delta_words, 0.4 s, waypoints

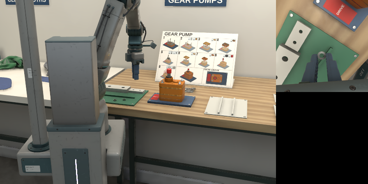R -15 392 1445, 0 100 0, 33 0 -94, 15. Camera 492, 0 31 95, 100 1 0

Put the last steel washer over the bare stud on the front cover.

R right 97 up 19 near 3 cw 31 close 15
